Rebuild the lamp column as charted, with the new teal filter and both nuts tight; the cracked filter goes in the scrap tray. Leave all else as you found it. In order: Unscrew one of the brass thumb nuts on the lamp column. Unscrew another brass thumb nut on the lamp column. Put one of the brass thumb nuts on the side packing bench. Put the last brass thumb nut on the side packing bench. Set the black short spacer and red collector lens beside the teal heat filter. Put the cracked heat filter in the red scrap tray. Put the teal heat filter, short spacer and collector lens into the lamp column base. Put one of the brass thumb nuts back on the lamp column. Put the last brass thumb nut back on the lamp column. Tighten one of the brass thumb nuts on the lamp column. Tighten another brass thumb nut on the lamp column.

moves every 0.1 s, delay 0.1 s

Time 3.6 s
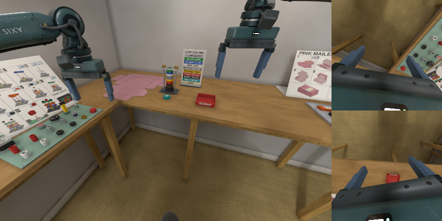C534 R559533344500600500400500502110e594493279 L441552342500600500400500502110e398510283

hold
R500497500 L500497500
R500491500e500491500 L500490500e500491500
R500482500e500482500 L500482500e500482500
R500477500e499478500 L500477500e500478500
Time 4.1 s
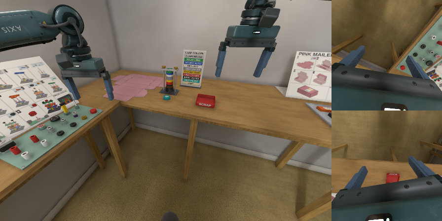C534 R559533344500600500400500502110e594493279 L441551342500600500400500502110e398510283

R500475500e498478500 L500476500e501478500
R500478500e499480500 L500479500e500480500
R500482500e501481500 L500482500e500481500
R500488500e503483500 L500488500e499483500
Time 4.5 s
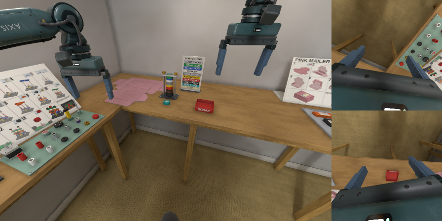C534 R559532344500600500400500502110e594492279 L441550342500600500400500502110e398509283

Re502491500 L500495500
hold
hold
hold
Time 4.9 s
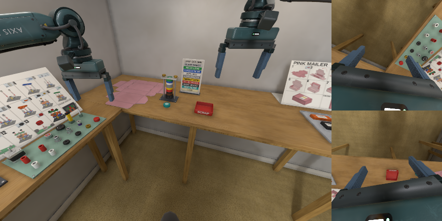C534 R559533344500600500400500503110e594493279 L441552342500600500400500502110e398510283

hold
B501500500
B506502497
B515504493
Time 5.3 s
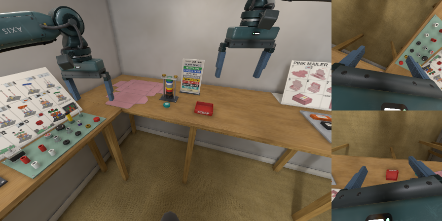C534 R559533344500600500400500502110e594493279 L441551342500600500400500502110e398510283

B525506489
B534508486
B541511482
B548512479
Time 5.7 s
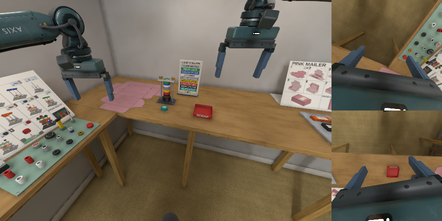C534 R559533344500600500400500502110e594493279 L441551342500600500400500502110e397510283

B555513476
B559514474
B562515473
B564516472
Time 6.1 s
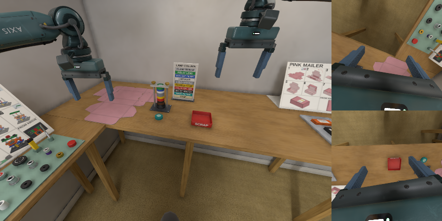C534 R559533344500600500400500502110e594493279 L441551342500600500400500502110e398510283

B565516471
B564515472
B563515472
B558514474
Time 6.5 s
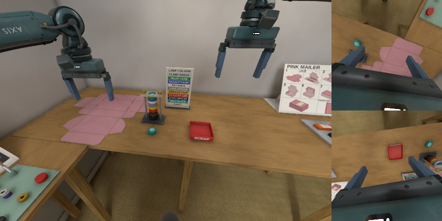C534 R559533344500600500400500502110e594493279 L441551342500600500400500502110e398510283

B554513476
B549512479
B542510482
B534508485
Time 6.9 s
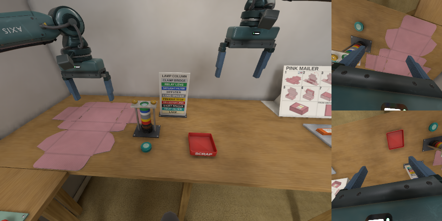C535 R559533344500600500400500502110e594493278 L441552342500600500400500502110e398510282

B525506489
B515504493
B506502497
hold
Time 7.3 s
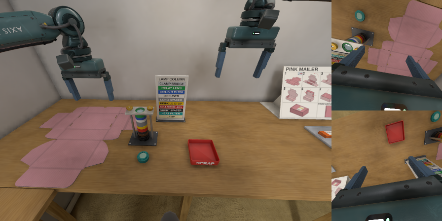C535 R559533344500600500400500502110e594493279 L441552342500600500400500502110e398510283

hold
hold
hold
hold
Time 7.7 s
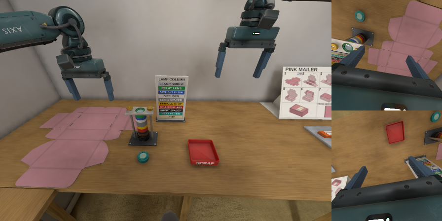C534 R559533344500600500400500502110e594493279 L441551342500600500400500502110e398510283

hold
R498501500499503500500 L500500500499497500500
R494502501497506500493 L501500501498494500494
R490504502495510501500 L501501502496489500500
R486506503493515501485 L502501502494484499491
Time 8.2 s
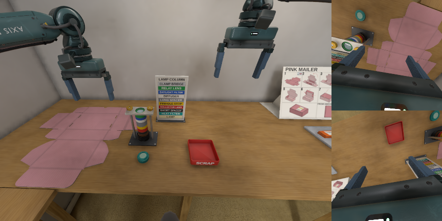C534 R557534345500600497400500509105e591493281 L442551343500600498400500495104e399509284

R481508503490521502500 L503501503492479498500
R476510504488525504491 L502501504490475498492
R475511505488526505500 L502502504489473497500
R475511505489528506491 L503502505490472495493e507502506
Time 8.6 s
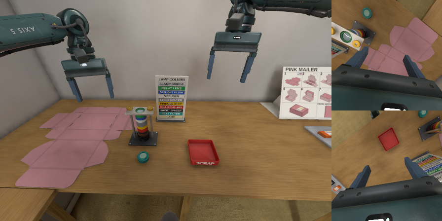C534 R548538346492598483409500541086e583497289 L443552344506599485408500462089e403510288

R475510505489528508500 L503502505491472494500
R474511505489527510492e495511509 L503500505492471493492
R473512506489524512500e501511507 L503502505492472491500
R471513506489522514492e506515508 L503502505492473490493
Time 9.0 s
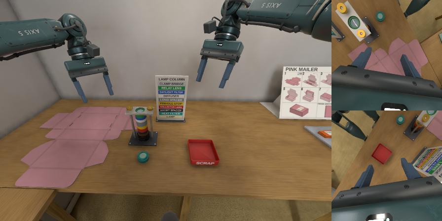C534 R536543348470592474434500575069e580503293 L444552346524594478433500426074e403512289

R470515506488519518500e511520507 L504504505492476487500
R468516505488517522493 L507505505492478484493
R467517505489514524500 L508506505492480480500
R466517505489512526493 L510507505492483477494
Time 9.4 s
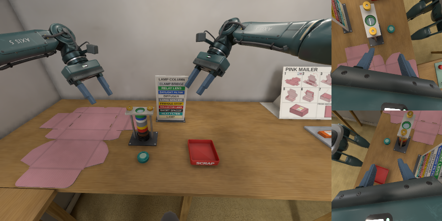C534 R522549351438573471457500590054e586513297 L446554348552583480464500407061e397519287

R466518505490511527500 L511509505493486475500
R467519506492511528494 L512510504494487474493
R468518505493511528500e512540504 L512510504496487473500e481527488
R469518504494510527496 L512510504497487472494e483527487
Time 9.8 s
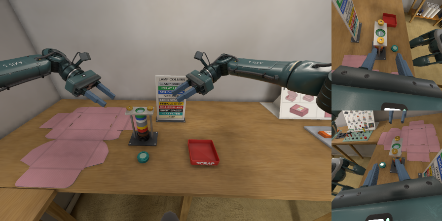C534 R507558353410537476474500597041e592530300 L451558350583554488485500401048e389531283

R474515503496509522500 L511510504498488473500
R480513503497508518500 L511511503499488474496
R486508503499505513500 L510509502501490478500
R491506501499503508500 L507507501501491482500
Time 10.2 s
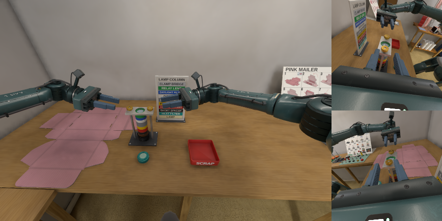C534 R497564354401505486486500599037e593546301 L456563352598517504504500400038e384544278

R496503501500502504500 L504504501501494488500
L503503501501497493500
L502502501500498497500
hold
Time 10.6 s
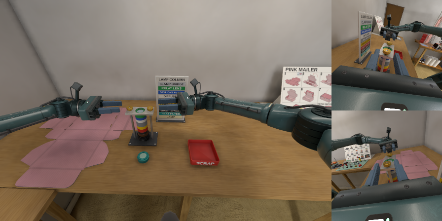C534 R495565354401500489489500599037e592548301 L458564353599501512512500401038e383548276

hold
hold
R490504498 L509501500500501500500
R480508496500499500491 L519501500500501499491
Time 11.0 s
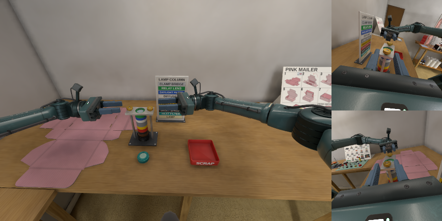C534 R495566354401500489489500599037e592548301 L458564353599500512512500401038e383548277

R476507495 L523502501e506498509
R479503497 L521502502e506499508
R487500498 L513500505
R496500500 L506500507
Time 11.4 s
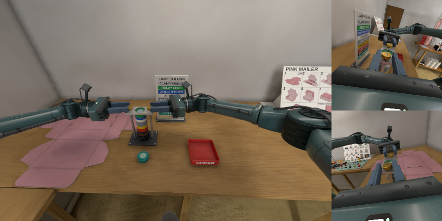C534 R485568352401500488488500599028e587550303 L468565353599499511511500401029e386549280

L518500507
L533500509
R501501501 L534500509
R501501500 L524500507
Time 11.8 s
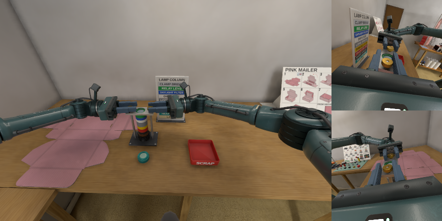C534 R485568353401500488488500599028e587550303 L478565356599499510510500401030e390550286

R500501497 L512500499
R498501494 L501500491e494497494
R482500492 L481500488e487494486
R465500491 L464499489
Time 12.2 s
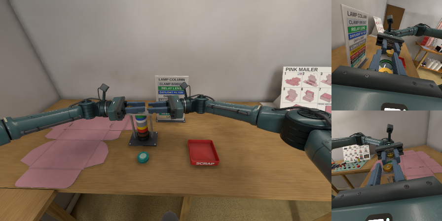C535 R484568351401500489489500599029e586550302 L480565354599500512512500401030e388549283

R463499490 L464500490
R474499493e484498504 L474500493
R485499501 L487499501
R496499509 L497499507
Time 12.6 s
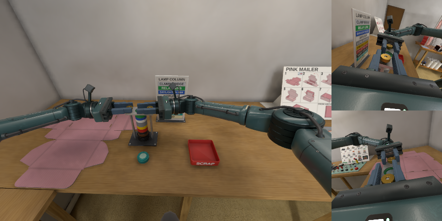C535 R472568350401500488488500599029e578550305 L468565352599499512512500401029e385548279

R517500511 L518500511
R537501510 L536501508
R539501511 L536501509500499501500e514499516
R528501508 L525501506
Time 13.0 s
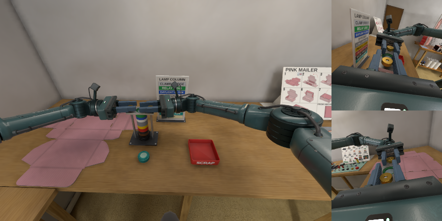C534 R480567353401500487487500599029e583550304 L477564356599499510510500401030e390549286

R516501500500501499500 L513501498
R505501492 L502501491
R483500489 L482500488
R463499490e479500507 L464499490
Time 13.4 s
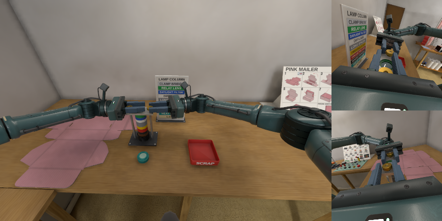C535 R485568352401500489489500599029e587550302 L481565354599500512512500401030e388549283

R461499490e478500506 L463500490
R472499493e483501504 L474500493
R485499501e484501504 L487500501
R495499508e486500503 L497499508
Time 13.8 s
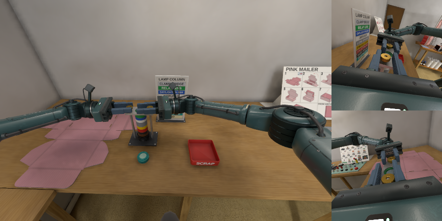C535 R472568350401500488488500599029e578550305 L468565352599500512512500401029e385548279

R517500511e505498498 L517500510
R536501511 L536501509
R538501510 L537501508
R529500507 L526501506
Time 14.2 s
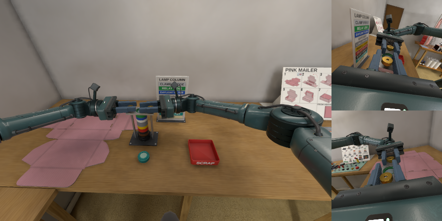C534 R480568353401500487487500599029e584550304 L477565356599500511511500401029e390550286

R516500499 L513501499e501498501
R505500492 L502501491e494496494
R482500489 L482500488e488497487
R464499491 L464499489e484498481
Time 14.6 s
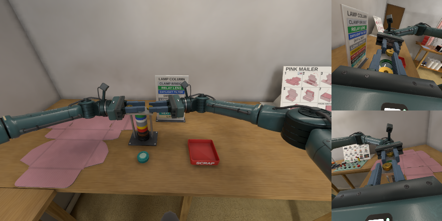C535 R484568351401500489489500599029e587549302 L480565354599500512512500401030e388548283

R462500490 L464500490e486498483
R472500493 L474500493
R484499501 L487500500
R495499508 L497500508
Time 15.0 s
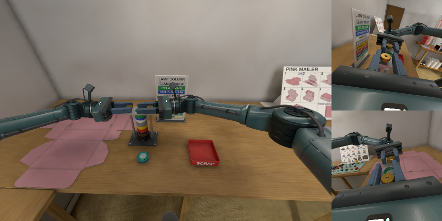C535 R472568350401500488488500599029e578550305 L468565352599500512512500401029e385548279

R518500511 L517500511
R537501510e521496495 L536501509
R539501511e522496494 L536501508
R527501507e516499495 L526501506
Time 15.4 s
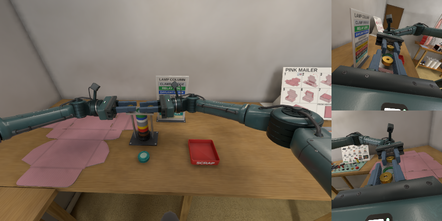C534 R480567353401500487487500599029e584549304 L477565356599500511511500401029e390549286

R515501499e515499495 L514500499
R505501492e512497496 L503500491
R483500489e497500501 L482500489
R464499491e479502507 L464499489
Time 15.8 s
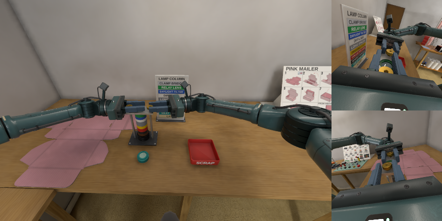C535 R484568351401500489489500599029e587549302 L480565354599500512512500401030e388549283

R461499490e478502506 L463500490
R472499492e482502505 L474500492
R484500500e485502503 L487500501
R495499508e488501502 L498499508
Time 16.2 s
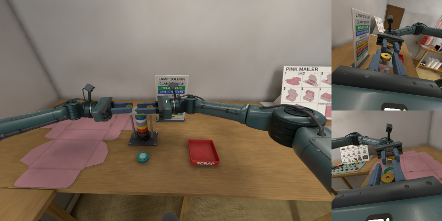C535 R472568350401500488488500599029e578550305 L468565352599500512512500401029e385548279

R517500511e504499499 L517500510
R536500510e521498495 L536500509
R539500510e523498494 L537501509
R529500507e516497495 L527500506
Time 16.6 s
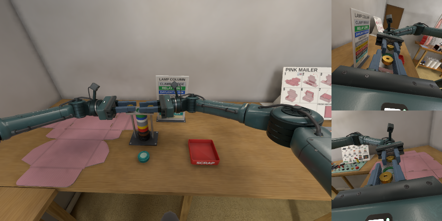C534 R480567353401500487487500599029e584549304 L477564356599500510510500401029e390549286

R515501499 L512500498
R504501492 L502501490
R483501489 L482502488
R464499491 L464500490
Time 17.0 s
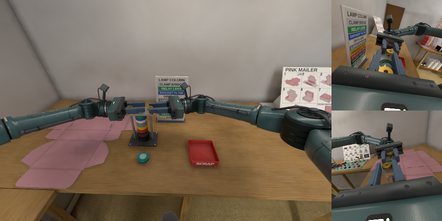C535 R484569351401500489489500599029e587550302 L481565354599500512512500401030e388549283

R462499490 L463500491
R473499492 L475499492
R486499493 L489499494
hold
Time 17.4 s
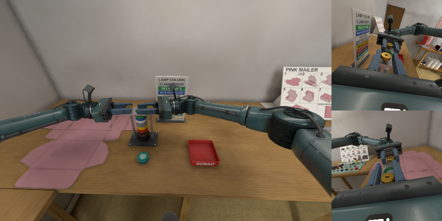C535 R472569350401500488488500599029e580551304 L468566352599500512512500401030e384549278

L500499495
R497499495
hold
R497499496 L500499496500501500509
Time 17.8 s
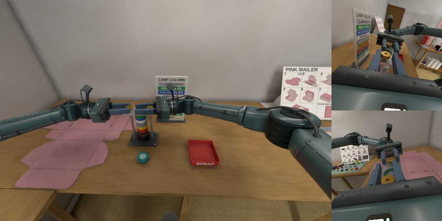C535 R472568350401500488488500599029e579551304 L467566352599500513513500401030e384549277

R496499504500503500500 L500499499500501503500
R499499511500505500500e499499500 L500499502500502508500
R519500513500506500500e515497496 L500499504499504512500e505482510
R537500510500507500500e532497491 L501500503498506515500
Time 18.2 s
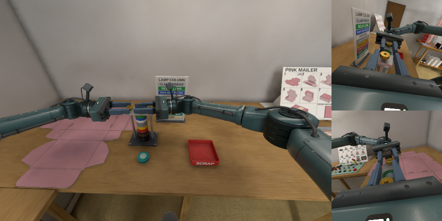C534 R472568352400500492492500600029e581550305 L468565353599508511511501401039e385545280

R540500508500508500500e535498489 L503499501499508518500
R529500505500506500509e526498490 L503500501499508519500
R515500501500504496500 L501500501500508518500
R504500497500502491500 L501500500501507516500
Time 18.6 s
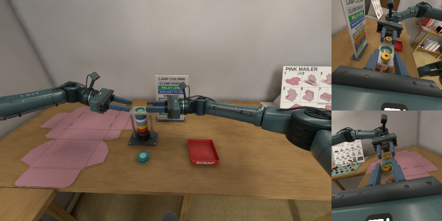C534 R485568354400501502502500600034e593548301 L468565353594534499499500400039e390535285

R498500495500501484500 L501500500500504510500
R497499498499501478500 L500499500500501503500
R496499499499502474500
R497500500499502475475 L499500500500500499475
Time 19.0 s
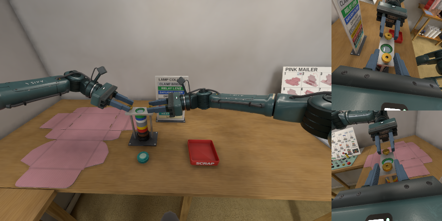C534 R485568353404528503503500600038e590529301 L468565353589546495494500400039e392532287

R499500500499502485500 L500500500
L501500500500500500500
hold
R500501499500498500500e497498500 L501500500500499500500
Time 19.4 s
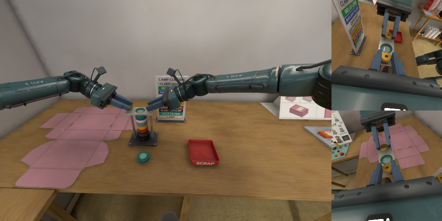C534 R484568353411545505506500600023e586520300 L468565353589545495494500400024e392532287

R500500499500492500500 L501500500500493500500
R500500499500486499500 L501499501500486500500
R501499499500484500500 L500498501500484500500
R501498499500484500500 L500498501500484500500
